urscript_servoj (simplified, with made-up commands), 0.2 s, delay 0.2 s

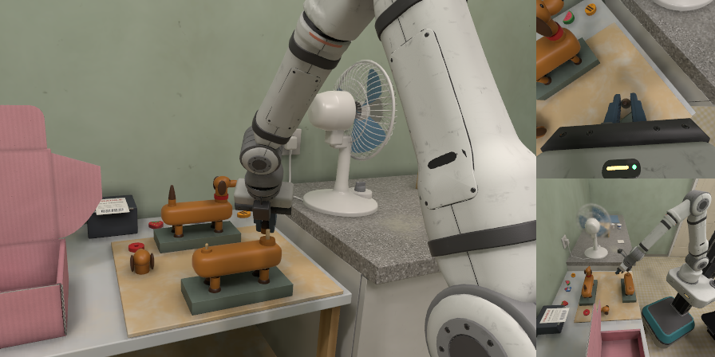R joints 14 23 119 -60 22 -88, 572 -203 114, 33 -42 -84, -79 -61 0, 17. Torso joints 449. Camera -6 389 445, 67 -69 -26, -70 -71 5
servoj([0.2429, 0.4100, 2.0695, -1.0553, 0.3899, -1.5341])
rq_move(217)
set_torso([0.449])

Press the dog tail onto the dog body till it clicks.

servoj([0.0657, 0.3200, 2.1228, -0.9805, 0.3966, -1.6240])
rq_move(255)
